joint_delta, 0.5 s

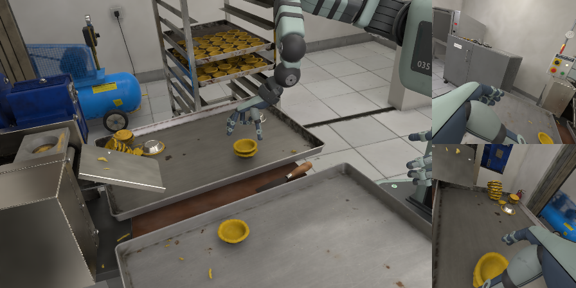R joints 119 39 46 118 66 34 47, 526 -261 80, 34 23 -91, 57 -82 0, 81, tips 13 -8 104, 20 84 106, 6 88 106, -8 34 55. L joints 147 84 36 144 24 40 6, 479 208 257, 58 -73 -37, -79 -61 -4, 81, tips 13 10 103, 18 -89 104, 3 -89 105, -11 -90 102. Torso joints 472. Camera 956 505 606, -34 -77 -53, -88 46 -10

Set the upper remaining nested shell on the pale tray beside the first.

R494512489505491513493500t500500500i500503499m500500500r500500500 L500499500500500501500500
